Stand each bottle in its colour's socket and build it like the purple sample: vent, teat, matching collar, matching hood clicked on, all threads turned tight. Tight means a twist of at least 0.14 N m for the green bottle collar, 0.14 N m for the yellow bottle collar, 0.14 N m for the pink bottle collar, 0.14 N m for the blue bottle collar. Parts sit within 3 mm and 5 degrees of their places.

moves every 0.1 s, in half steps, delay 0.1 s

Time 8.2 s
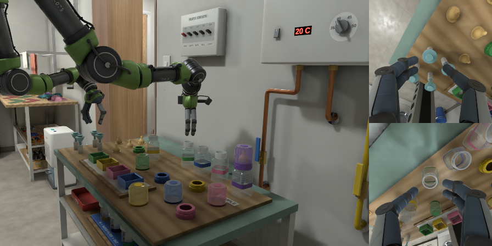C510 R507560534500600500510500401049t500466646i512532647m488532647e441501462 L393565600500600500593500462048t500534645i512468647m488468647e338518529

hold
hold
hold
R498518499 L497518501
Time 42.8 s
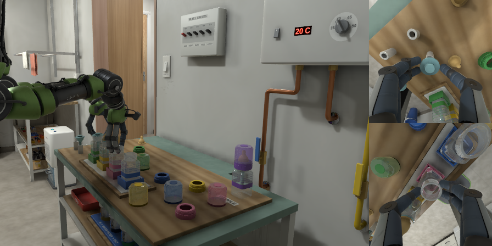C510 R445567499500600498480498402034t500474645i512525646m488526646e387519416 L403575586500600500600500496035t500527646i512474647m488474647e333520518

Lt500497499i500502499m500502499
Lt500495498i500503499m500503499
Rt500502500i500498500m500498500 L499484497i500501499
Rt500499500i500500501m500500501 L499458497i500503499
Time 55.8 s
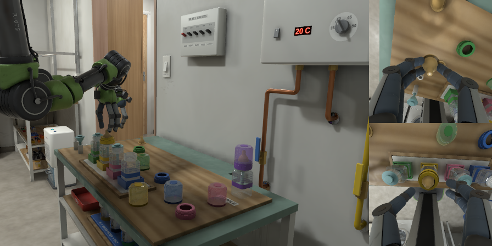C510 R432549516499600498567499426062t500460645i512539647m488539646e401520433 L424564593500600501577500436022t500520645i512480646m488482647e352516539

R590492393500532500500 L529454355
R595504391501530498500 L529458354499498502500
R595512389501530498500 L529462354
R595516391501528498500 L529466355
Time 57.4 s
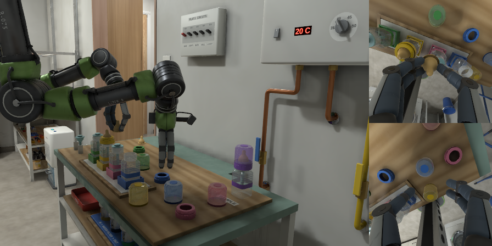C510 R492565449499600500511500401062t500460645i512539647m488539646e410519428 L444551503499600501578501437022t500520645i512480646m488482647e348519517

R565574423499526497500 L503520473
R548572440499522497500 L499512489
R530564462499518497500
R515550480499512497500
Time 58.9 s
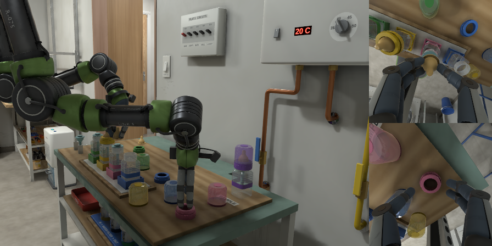C510 R504582436500600500493500400062t500460645i512539647m488539646e417518426 L445555499499600501578502438022t500520645i512480646m488482647e348519516

hold
hold
R496518499 L496508501498500499500
R496536501500502500500 L496518501496500499500
R496546501 L496526501
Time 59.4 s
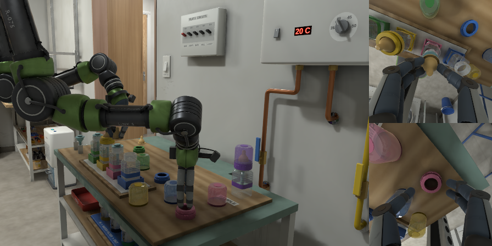C510 R504584436500600500493500400062t500460645i512539647m488539646e418518426 L444555499499600501578501438022t500520645i512480646m488482647e347519516

R496542501 L496526501
R496532501 L498524499
R496522499t500504500i500496500m500496500 L498520499
R498512499t500505500i500495500m500495500 L498514499500500500500
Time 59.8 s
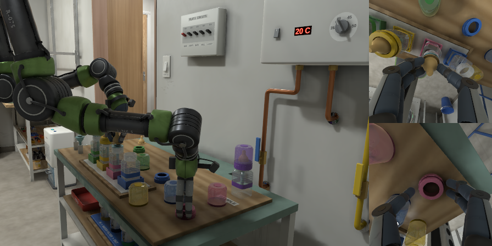C510 R504590436500600500492500400062t500460645i512539647m488539646e418518426 L444560499499600499578500438022t500520645i512480646m488482647e346519517

R498506499t500505500i500495500 L497510501
Rt500505500i500495500m500495500 L496506501
Rt500505500i500495500m500495500
Rt500505500i500495500m500495500
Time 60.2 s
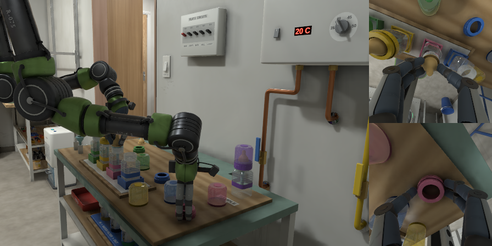C510 R504592436500600500492500400051t500466645i512534647m488534646e418518426 L444561499499600499578500438022t500520645i512480646m488483646e346519517

Rt500501500i500499500m500499500
Rt500504499i500497499m500498499
Rt500508498i500494498m500495499
hold
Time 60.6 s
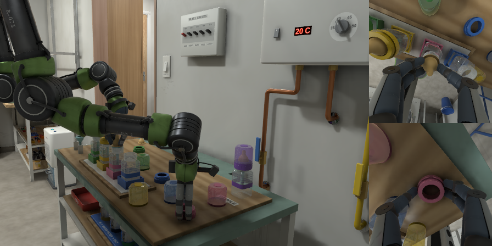C510 R504592436500600500492500400049t500467645i512533647m488533646e418518426 L444561499499600499578501438022t500520645i512480646m488483646e346519517

R497482501i500493499m500494499 Lt500497499i500503499m500502499
R497454501 L497498501t500501500i500499500m500499500
R490420509 L497496501t500502500i500498500m500498500
R478392522500502500500 L497494501t500503500i500497500m500497500
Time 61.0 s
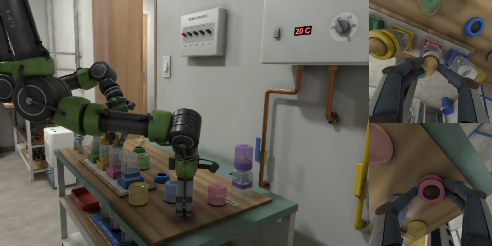C510 R504586436500600500492500400048t500467645i512532646m488533646e417518426 L444561499499600499578501438025t500522645i512479646m488481647e346519517

R461378539500504500500 L497478501t500504500i500496500m500496500
R446378553 L497452501t500501500i500499500m500497500
R434386568500504500500 L490426511t500508500i500492500m500490500
R425396576499504502500 L478410526500496500500t500509500i500491500m500489500
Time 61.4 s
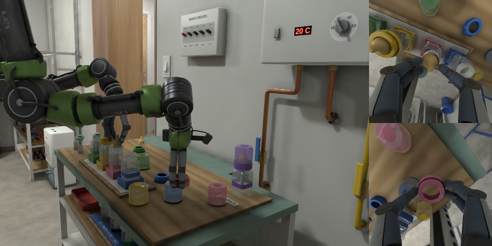C510 R497567443501600500490500400048t500467645i512532647m488533646e409520428 L444556499499600499578500438032t500525645i512476646m488477647e347519517

R418406584499506502500 L456420553500494500500
R414412589 L435446579500494500500
R411420592502506501500 L417472600500494500500
R408426595 L409490610500494500500
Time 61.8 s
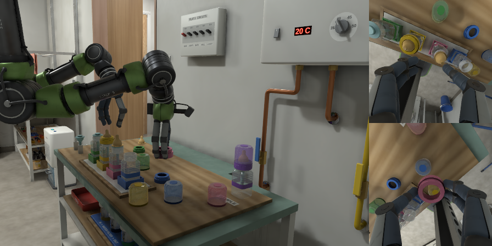C510 R484553457500600499487499401048t500467645i512532647m488533646e400520428 L436545510499600499580500440049t500533645i512468646m488468647e341520518

R405434596502506501500 L408500612500492500500
R405440598 L408508612502492501500
R404448600500506500500 L408512612
R403456602 L408516612502494501500
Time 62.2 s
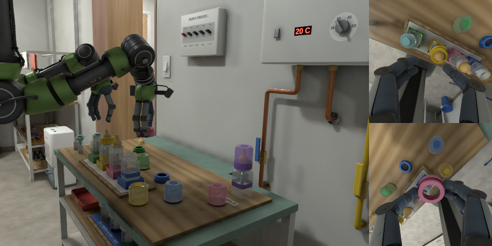C510 R469543473500600499485499401048t500467645i512532647m488533646e393520426 L421546528500600499583500444049t500534645i512467646m488468647e329520516

R401466603500506500500 L408520612502494501500
R398478605502506501500 L409524610502494501500
R402502601502506501500 L409528610502494501500
R408532595501506503500 L412530609503494499500
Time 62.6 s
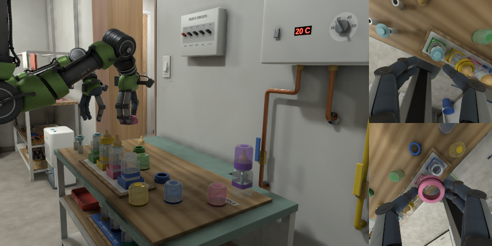C510 R454539490501600498481498402048t500467645i512532647m488533646e391520423 L407550546500600499584500446049t500534645i512467646m488468647e323520511

R426564574501506503500 L412536609503494499500
R453590545 L414542608502492501500
R476592521 L419550599
R492582506 L428556587502494501500
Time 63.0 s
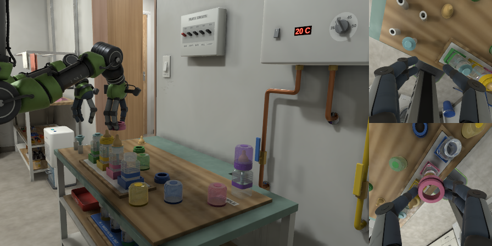C510 R444551499499600498479498402048t500467645i512532647m488533646e390520418 L393556564501600499586499450049t500534645i512467646m488468647e325519507

R496558501 L444558570502494501500
R498534499 L460554548
R499516497 L478542528
R499506497 L487528513502498501500
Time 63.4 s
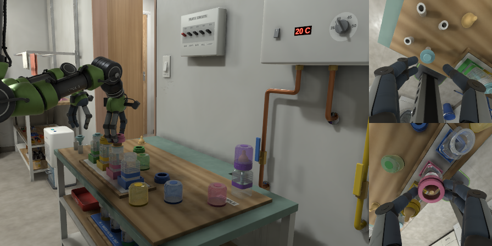C510 R444559500499600499479498402048t500467645i512532647m488533646e388519417 L385565573501600499588499452049t500534645i512467646m488468647e327520507

L494516504
hold
hold
hold
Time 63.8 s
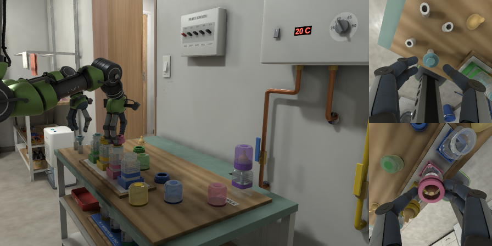C510 R444559500499600499479499402048t500467645i512532647m488533646e388519416 L385567574501600500588500452049t500534645i512467646m488468647e327520507

hold
hold
R501500498
R501500496 L499498496
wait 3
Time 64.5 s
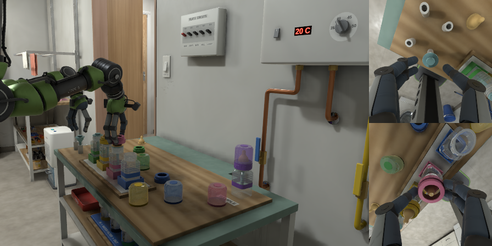C510 R444559499499600499479499402048t500467645i512532647m488533646e388519417 L385567573500600500588500452049t500534645i512467646m488468647e327520507

R499500497 L500502500
R498506499t500506499i500494499 L501516498
R498514499502498501500t500505499i500495499m500495499 L499532496
R498518499502488501500 L499540496
R498518499500476500500t500505500 L499538496
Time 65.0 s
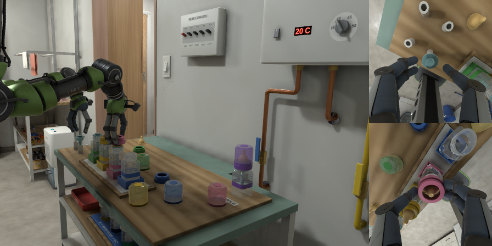C510 R444560499499600499479499402048t500467645i512532646m488532646e388519416 L385570573500600500588500453049t500534645i512467646m488468647e327520507

R498512499500460500500t500505500m500496500 L499528497
R498510499500446500500i500496500 L499518497t500496500i500504500m500504500
R498508499500434500500t500505499 L498512499t500495500i500505500m500505500
R498508499502428501500 Lm500505500
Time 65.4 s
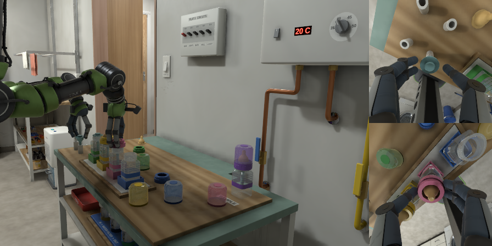C510 R444563499499600499502499400049t500467646i512532647m488532646e389520419 L385575573500600500588500452046t500532645i512469647m488469647e326519506

R498510499502426501500 Lt500495500i500505500m500505500
R499512497500426500500 Lt500495500i500505500m500505500
R499510497500430500500 L501500498i500505500m500505500
R499506497500438500500 Lt500501500i500501500m500505500
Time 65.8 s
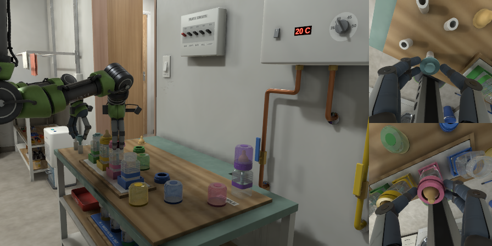C510 R444564499500600499541499409049t500467645i512533647m488533647e392520423 L385575573501600500588500452036t500527645i512474647m488474647e326519506

R498506499499458502500 Lt500498499i500502499m500502499
R498502499 Lt500495499i500503499m500502499
Li500502499m500501499
hold
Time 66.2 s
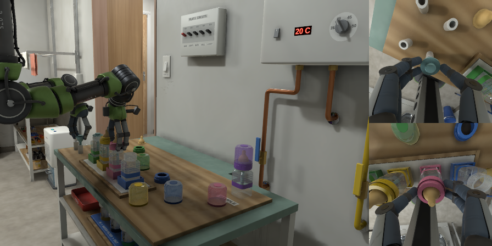C510 R444565499500600499560499420049t500467645i512533647m488533647e395520425 L385575573500600500588500452034t500527645i512475646m488475646e326519506

Lm500503499
Li500503499
Rt500502500i500498500m500498500 L498484499
R501498498t500499500i500499500m500499500 L498456499
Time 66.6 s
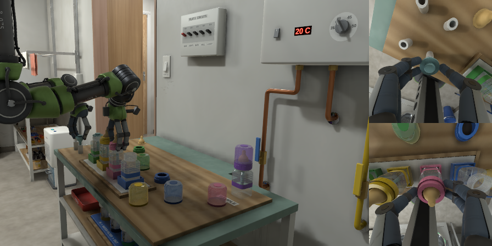C510 R444565499500600498561499421049t500467645i512533647m488533647e395520425 L385575573500600500588500452034t500526645i512474646m488475646e326519506

R499496497t500498500i500502500m500502500 L498420499
R499494497t500497500i500503500m500503500 L499388497
R499480497t500497500i500504500m500504500 L506372487
R498454499t500497500 L521372469499502502500
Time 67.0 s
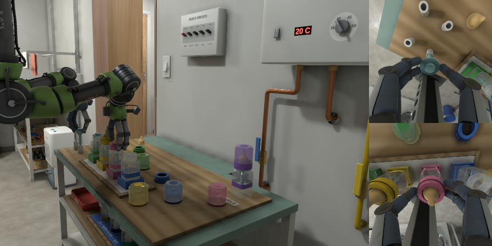C510 R444564499500600498561499421053t500465645i512535647m488535647e395520425 L385563573501600500588499453034t500526645i512475646m488475646e327520507

R504422495500502500500t500499500i500501500m500501500 L540388444499504502500
R512396485503510499500 L560410419499506502500
R530398462502522501500 L574428403500506500500
R555420432500534500500 L580442390500506500500
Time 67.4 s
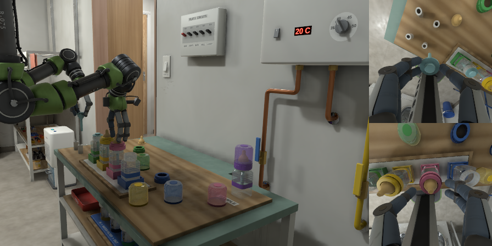C510 R445552498500600499558499419057t500463645i512537647m488537647e396520427 L392545564500600500587501451034t500526645i512475646m488475646e326520510

R577450406500540500500 L584452385498506499500
R590474392500544500500 L587458384498506499500
R595490385500544500500 L589464383498506499500
R595500383501542498500 L589468383
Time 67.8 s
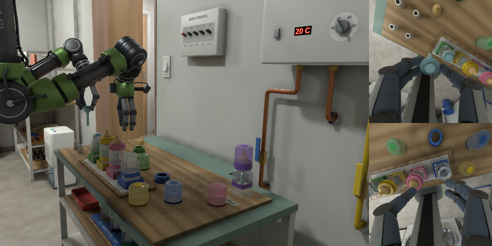C510 R457544484499600500540500408057t500463645i512537647m488537647e396520427 L406537547499600501585501448034t500526645i512475646m488475646e327520514

R595508383499542497500 L589472383499504497500
R595516383499542497500 L590476381499506497500
R592522388499542497500 L590478381
R584530398499540497500 L590482381498506499500
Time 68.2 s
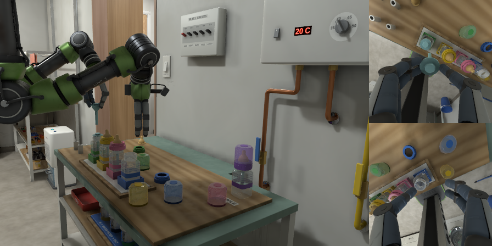C510 R473545466499600500517501401057t500463645i512537647m488537647e399520428 L421533528499600501584501445034t500526645i512475646m488475646e336520518

R570534414498536499500 L590484381500506500500
R551536437498530499500 L590488381
R533532459498524499500 L590494381499506497500
R516524478 L588500380499506497500
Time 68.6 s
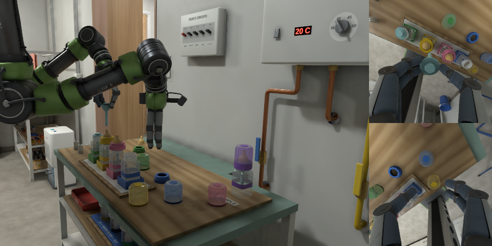C510 R484551453499600500498500400057t500463645i512537647m488537647e402520428 L436531509499600501582502443034t500526645i512475646m488475646e349519517

R505514491499508497500 L587508382498506499500
L587516384498506499500
L581530393
L571546406501506498500
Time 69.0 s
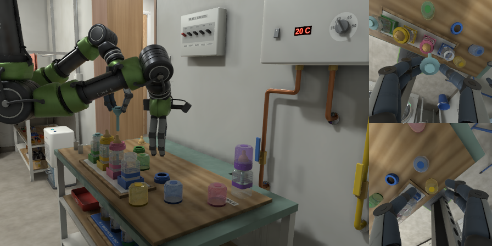C510 R485553451500600500493500400057t500463645i512537647m488537647e401520428 L450533490498600501580502440034t500526645i512475646m488475646e362515512

L553556427
L533558454501504498500
L516548478
L505532491
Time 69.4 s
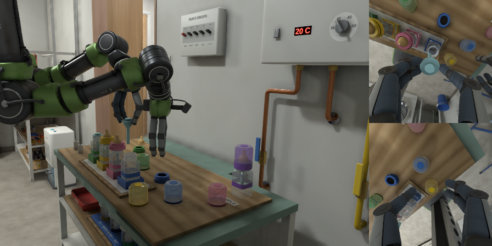C510 R486553451500600500492500400057t500463645i512537647m488537647e401520428 L459541479499600502579502438034t500526645i512475646m488475646e367514509

L501518498
hold
R498498499 L497502501
hold
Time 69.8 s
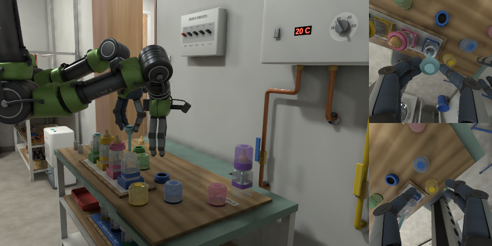C510 R485553451500600500493500400057t500463645i512537647m488537647e401520428 L460544478499600501579502438034t500526645i512475646m488475646e366514509

hold
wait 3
R497498501 L497498501
R497498503 L497498503
hold
